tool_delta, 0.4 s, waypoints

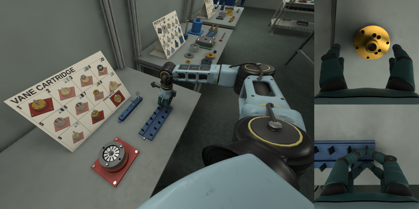R 47 538 462, 0 100 0, 50 0 86, 0, tips 18 -8 131, 19 6 131, -19 7 131, -19 -5 130. L -581 523 -182, 0 100 0, 18 0 98, 112, tips 18 66 131, 19 -66 132, -19 -66 132, -19 66 131. Base. Camera 571, 0 76 65, 100 0 0

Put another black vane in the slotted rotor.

R504486460t500508497i500486493m500489495r500512494 L500499500500499500500t501501500i500499500r500501500 B500500500
